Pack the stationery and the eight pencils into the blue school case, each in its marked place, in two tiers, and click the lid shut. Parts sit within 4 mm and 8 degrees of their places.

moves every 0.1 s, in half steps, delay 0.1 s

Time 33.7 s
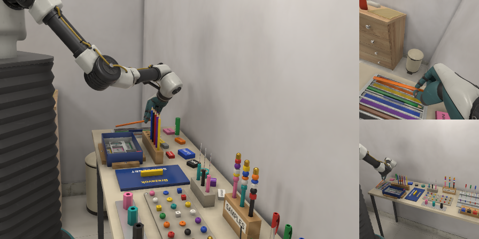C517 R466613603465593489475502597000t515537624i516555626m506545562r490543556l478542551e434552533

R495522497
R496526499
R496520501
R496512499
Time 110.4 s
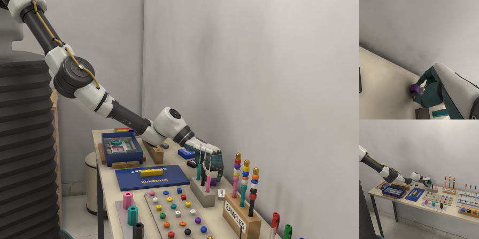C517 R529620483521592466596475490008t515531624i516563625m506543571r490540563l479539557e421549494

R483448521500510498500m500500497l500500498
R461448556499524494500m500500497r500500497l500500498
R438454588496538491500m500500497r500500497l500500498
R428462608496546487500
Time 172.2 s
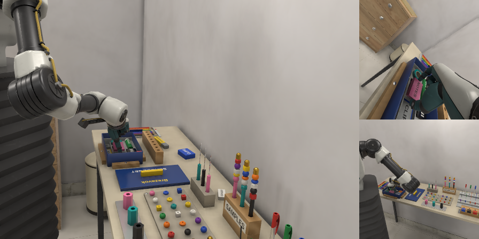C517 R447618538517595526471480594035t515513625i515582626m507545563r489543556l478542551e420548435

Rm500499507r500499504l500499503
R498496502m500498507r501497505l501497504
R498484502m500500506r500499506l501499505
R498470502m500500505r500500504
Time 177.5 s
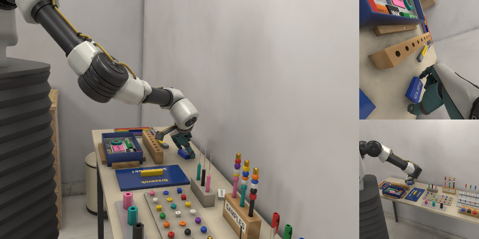C517 R509621536541588523450500587045t515505625i515588626m507543574r490540566l478539559e451541457

Rt500510500i500490500
Rt500499500i500500499
Rt501503500i501496500m500500499r500500499l501500499
Rt501508499i501492499m500500497r500500497l501500497
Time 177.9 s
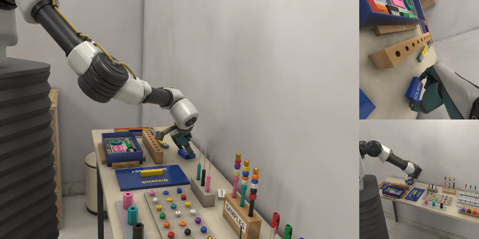C517 R509621536541588523450500587037t515511625i515582625m507543574r490540566l479539559e451541457

R498486502t501510499i501491499
R498468500t500512499i500488499m500500497r500500497
R482450501496500501500t500513499m500500497r500500497l500500498
R450440505490498502500i501488499m500500497l501500498
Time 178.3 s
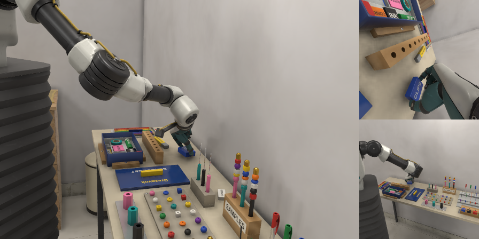C517 R508616536541589523450501587035t515512625i515581625m507543570r490540562l479539556e453537454

R414442509486498502500m500500497r500500497l500501498
R390448511484496501500m500500497l500501498
R377456506483496497500m500500497r500501497l500500498
R372464498484494493500m500500497l500501498
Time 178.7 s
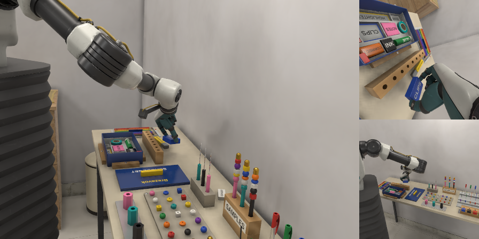C517 R491607537540591515448508585035t515513625i515581625m507543566r490540559l479540554e454529446

R376478485492496489500
R381494472500504488500m500501498r500501498l500501499
R392504462508514488500
R402510461514524489500
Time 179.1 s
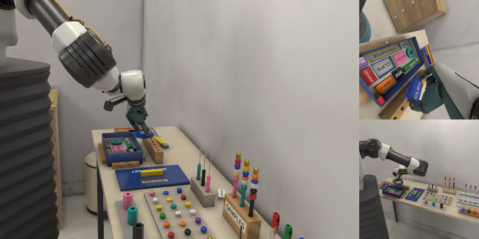C517 R464604532547587511451515586035t515513625i515581625m507544563r490542557l478541552e441531433

R416514462515528493500m500501499r499501499l500501499
R438514470513526496500
R458510481509520496500
R480506491506512499500
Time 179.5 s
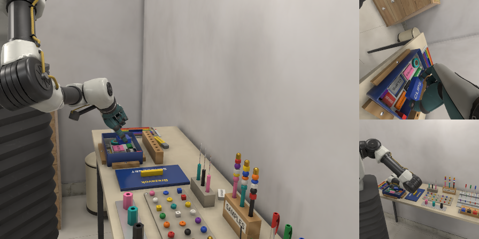C517 R451606525553584510468508594036t515513625i515581625m507545562r490542556l478542551e410543426

R494502499
hold
hold
hold
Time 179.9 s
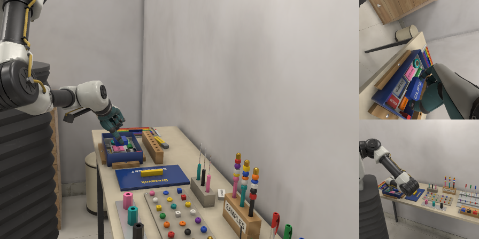C517 R450607524553584511470507595036t515513625i515581625m507545562r490542556l478542551e408543425

hold
R497498505
R497500507
hold
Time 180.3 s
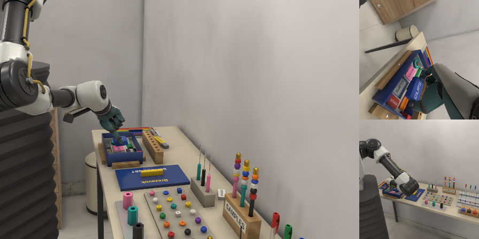C517 R450607524553584511470507595036t515513625i515581625m507545562r490542556l478542551e407543426

R499500504
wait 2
R498500502
R500518502
R502536502
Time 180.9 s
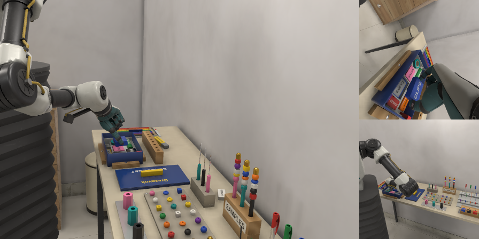C517 R450607525553584511470507595036t515513625i515581625m507545562r490542556l478542551e407544426

R502544502
R498538502
R496526503500502498500
R495514505
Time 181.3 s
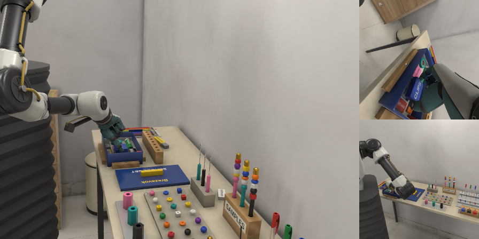C517 R450616524553584510470507595036t515513625i515581625m507545562r490542556l478542551e400549430

R495506505500500500500
hold
hold
hold
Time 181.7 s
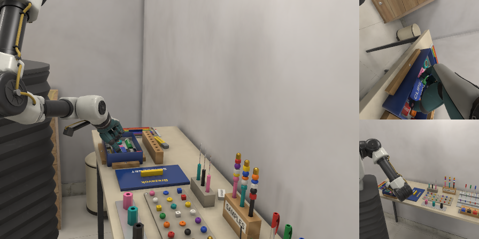C517 R450618525553584510470507595036t515513625i515581625m507545562r490542556l478542551e399550431

hold
hold
R500496502
hold
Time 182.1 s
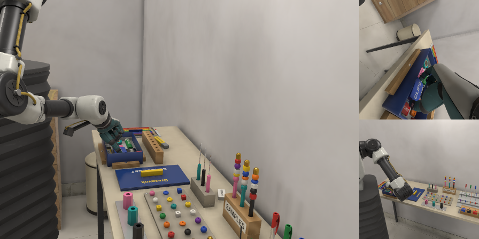C517 R450617525553584510470507595036t515513625i515581625m507545562r490542556l478542551e399550431

R500498502
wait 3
Rt501506500i500494500
Rt500501500i500499500
Rt500498500i500502500
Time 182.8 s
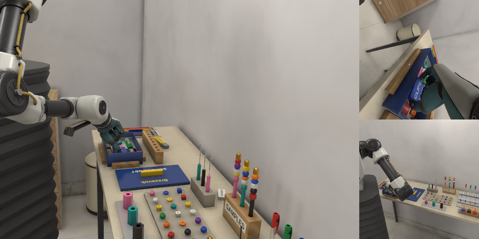C517 R450617525553584510470507595036t515512625i515581625m507545562r490542556l478542551e400550431

Rt500496500i500504500
hold
Rm500500501r500500501l500500501
Ri500501500m500499505r500500503l501498503
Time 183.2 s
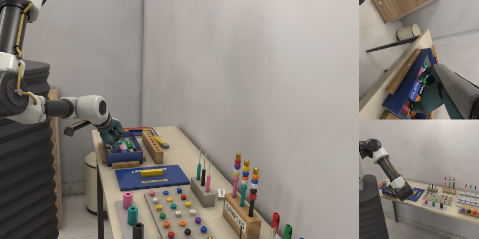C517 R450617525553584510470507595042t515509625i515585626m507545562r490542556l478542551e400550431

Rm500498507r500499504l501498506
R498490502m500498508r500498507l500499503
R500478502m500500506r500500504l501498503
R500460502m500500504r500501503l501498503
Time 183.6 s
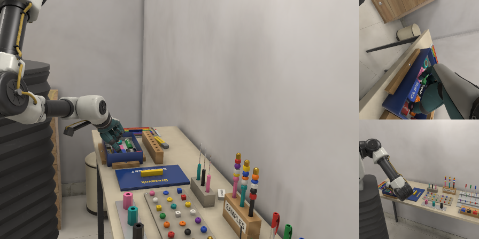C517 R450617525553584510470507595042t515508625i515585626m507543569r490541561l478540555e400549430

R500446502m500501503r500500502
R500442502r500500502
R498450502l500500501
R498466502r500499501l500501501
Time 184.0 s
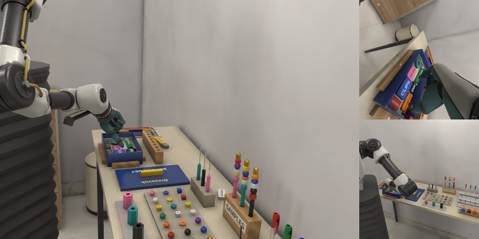C517 R450608524553584510470507595042t515508625i515585626m507544574r490541564l479538558e406544426

Rr500499501
R499494504
hold
hold
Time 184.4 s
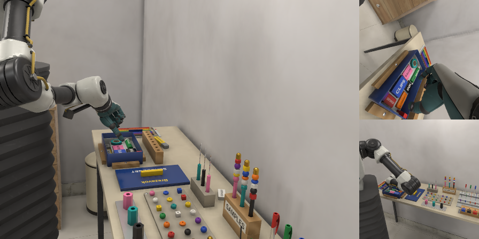C517 R450603524553584510470507595042t515508625i515585626m507544574r490540566l479539559e410541425

R517498503502512498500t500510500i500489500
R539496501501526496500
R567494498501544492500t500510500i500489500
R588494495500558490500t500503500
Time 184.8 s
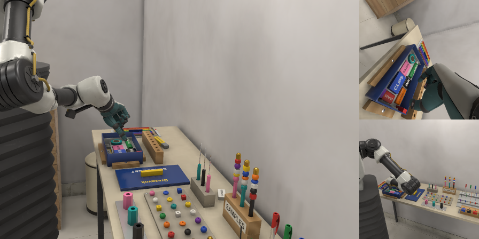C517 R458603524556583502487507599028t515517625i515575626m507544574r490540566l479539559e411543427

R608494489503568491500t500502499i500495499m500500499
R619492483503574493500t500502500i500499500m500499500
R626490476505574495500i500497500
R628490467508574499500t500505499i500494499m500500499r500500499l500500499
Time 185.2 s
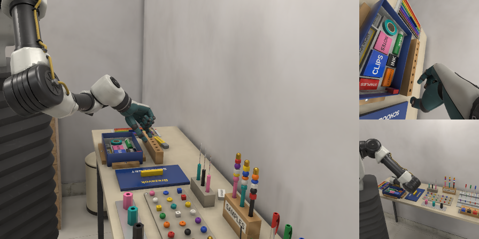C517 R481602519554581476536504593023t515520625i515571625m507543574r490540566l479539559e423546434

R625492458511570502500t500502500i500498500m499500500r500500501l501500500
R623492450514566501500i500502500
R615498439514564501500m500500501r500500501l500500501
R611504426512564500500i500503500
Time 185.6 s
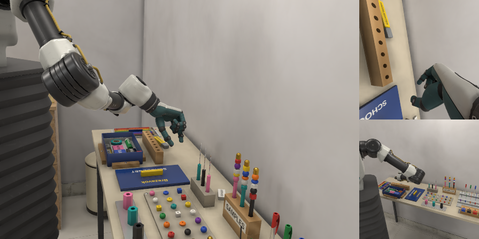C517 R503601510539584464570498571020t515522624i515570625m506543574r490540566l479539559e437540438

R597512416508562499500
R587518407504562497500
R578526401500562498500
R569530396496560501500
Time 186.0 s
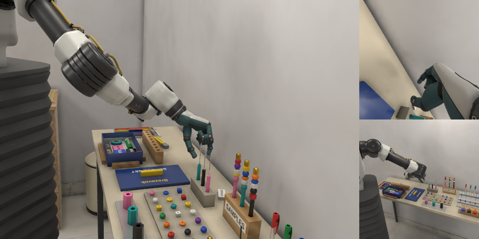C517 R522605492522587455594495534021t515522625i515572625m506543574r490540566l478539560e447534442

R554532401494554503500
R543532409492546503500
R528526428494534503500
R516518451494524501500
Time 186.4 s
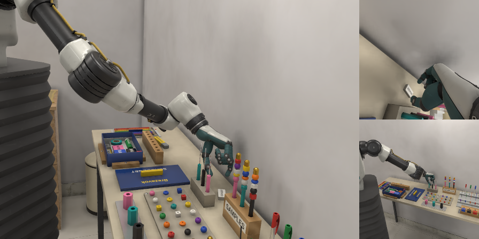C517 R533612473502585447600497499021t515522625i515572625m506543574r490540566l478539560e448540449

R506508475496512501500
hold
hold
hold
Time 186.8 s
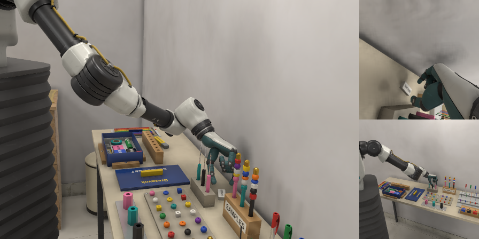C517 R534614468497584446600498491021t515522625i515572625m506543574r490540566l478539560e448542453

hold
R500514498
R499532496500502500500
R498540498
R498534500
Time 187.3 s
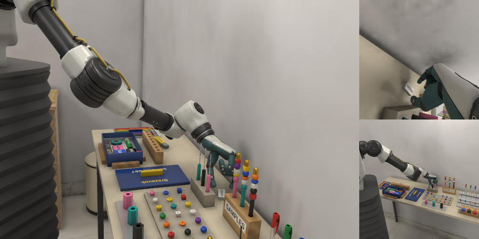C517 R534618467497584446600498491021t515522625i515572625m506543574r490540566l478539560e446547458

R498522500
hold
hold
hold
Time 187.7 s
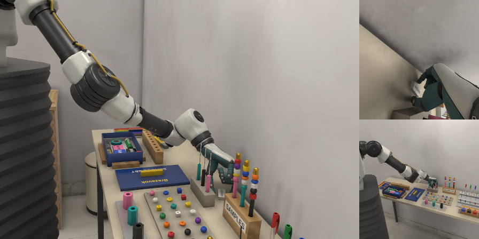C517 R534622467497584446600498491021t514521624i515572625m506543574r490540566l478539560e445549460

hold
Rt501507500i500495500
Rt501513500i500489500
Rt501513500i500489500
Rt502503499i500498499
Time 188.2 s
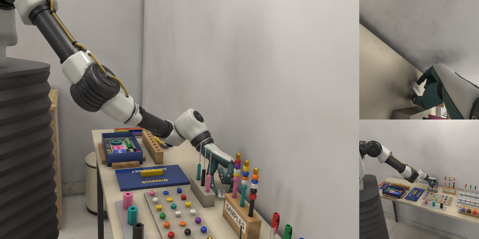C517 R534622467497584446600498491009t513530625i515564626m506543574r490540566l478539560e445549460

Rt502506498i501495498m500500498r500500498l501500499
Rt502510497i501490497m500500497r500500497l501500497
R498494502t502508498i501493499m500500497
R498478502t502505499i500497500m500500497r500500497l501500497
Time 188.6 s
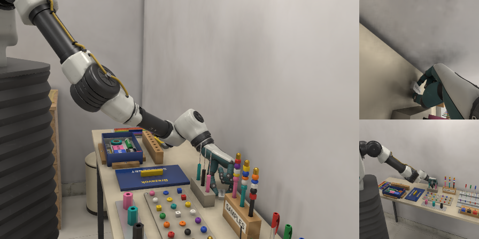C517 R534622467497584446600498491008t514530624i515563625m507544572r490540564l479539558e445549460

R497458507504498497500m500500497r500500497l500500498
R489442528512490490500t500504499i500496499m500500497l500500498
R475440555524482484500m500500497r500501498l500501498
R460454584530480487500i501495498
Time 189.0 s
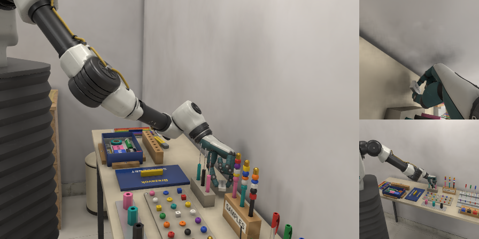C517 R533613473506588453600492497008t515531624i515564625m507544568r490540561l479539555e447540448

R455474603530482497500t500506499i501494498m500500498r500501498
R457496615519492505500t500507498i501493498m500501498r500501498l500501498
R461512614502502512500t500509498i501492498m500501497r500501498
R459522611484508511500t501507498i501494498r500501498l500501498
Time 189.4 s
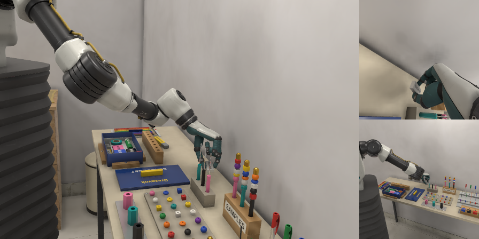C517 R525612491509594466600492503008t514531624i515563625m507544566r490541559l478541553e446539447

R460522596471508507500t501504499i501496499
R465518575468506504500m500500501l500500501
R473510554474504503500r500500501
R486504525486502500500t500504499i500496499m500499502
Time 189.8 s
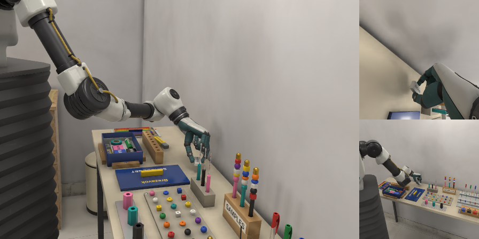C517 R517616510502585448600497498009t514530624i516564625m507545565r490542558l478541553e435561478

hold
hold
hold
hold
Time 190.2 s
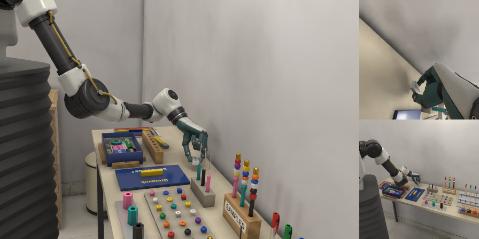C517 R517616510502584446600497498008t514530624i515564625m507544566r490542558l478541553e435562481

hold
hold
R496496499
hold
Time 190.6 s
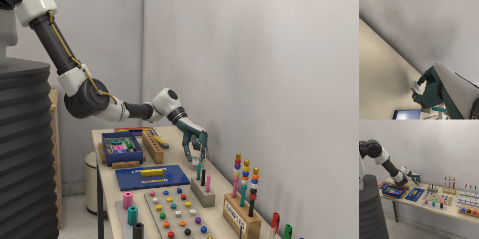C517 R516616510502584446600497498008t514530624i515564625m507544566r490542558l478541553e434562480

hold
hold
R498510502498500500500
R498524502
R498528502
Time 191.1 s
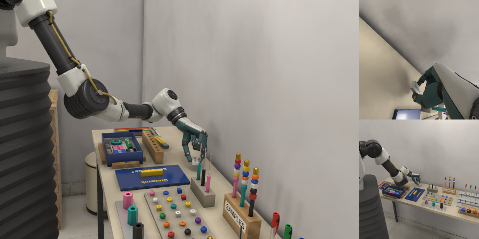C517 R516618510501584446600497498008t514530624i515564625m507544566r490542558l478541553e434562482

R498520500
R498510500500500500500
hold
hold
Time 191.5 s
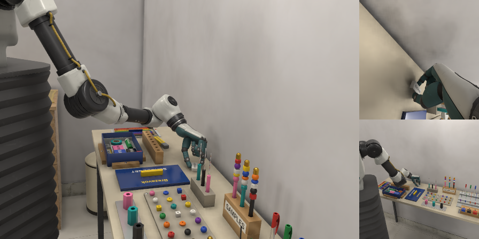C517 R516622510501584446600497498008t514530624i515564625m507544566r490542558l478541553e433562483

hold
Rt500502500i501498500
Rt500501500i500499500
Rt500498500i500502500
Rt500496500i500504500
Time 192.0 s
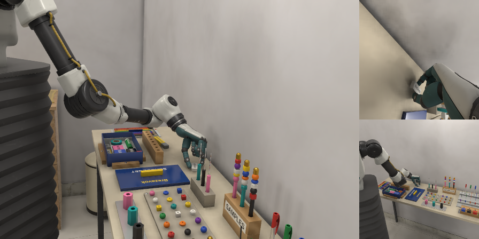C517 R516622510501584446600497498009t514530624i516564625m507544566r490542558l478541553e433562483

Rt501488500i500511500m500500502r500500502l500500501
Rt501481500i500518500m500500505r500499504l500500502
Rm500500506r500499505l501498505
Rt500491500m499500505r500499504l501498503
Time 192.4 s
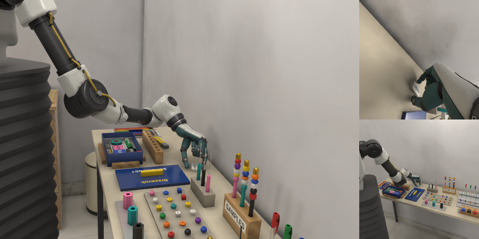C517 R516622510501584446600497498031t515515625i515579625m507543569r490541561l478541555e433562483

Rr500499503l501499503
Rm500500502l500500502
Rr500500502
Rm500500501
R498486502
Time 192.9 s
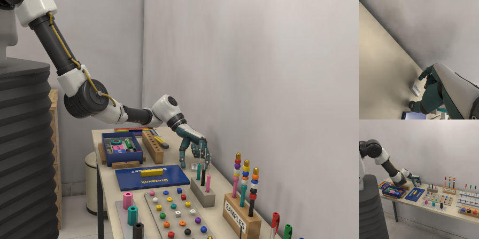C517 R516622510501584446600497498039t515510625i515584625m506543574r490540566l479539559e433562483

R498468502
R497456505505488505500
R492458510514468512500
R486466515522450519500
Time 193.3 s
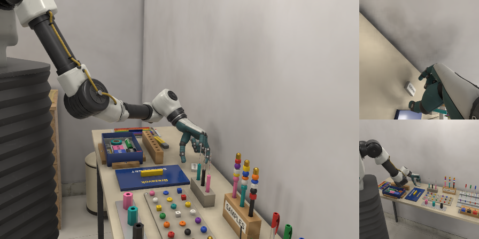C517 R516615512503586449600501508039t515510625i515584625m506543574r490541566l479539559e435561476

R481478518524438522500
R480486516523430524500
R482490511521428525500
R489492504520426523500
